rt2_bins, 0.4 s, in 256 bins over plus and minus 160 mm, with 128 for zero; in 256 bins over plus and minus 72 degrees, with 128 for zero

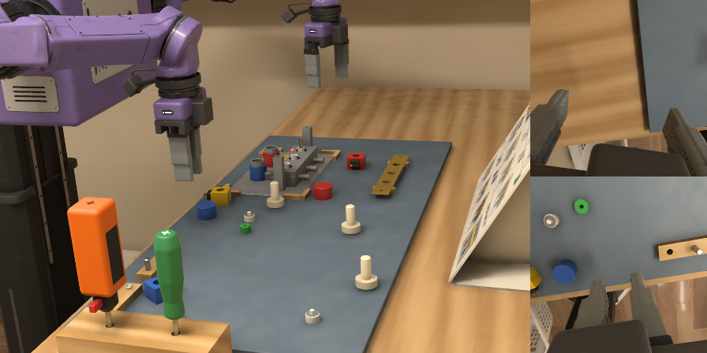R 358 -232 130, 1 1 -100, -1 -100 -1, 24. L 431 363 136, 0 0 -100, -34 -94 0, 94. Base. Camera 898 -1375 558, -32 89 -34, 95 32 -7

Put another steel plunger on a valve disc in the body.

0 115 69 102 128 128 128 189 128 128 128 128 128 128 0 128 128 128
